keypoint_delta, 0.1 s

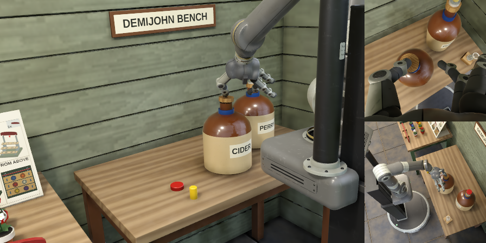R 186 315 1317, -2 77 64, 100 1 1, 66, tips 0 -47 176, 30 124 158, 0 42 178, -30 119 162. Camera 612, -2 30 95, 100 6 0

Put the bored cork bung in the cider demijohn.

R501513499516502499490500498t500503500i500501499m500501500r500503497
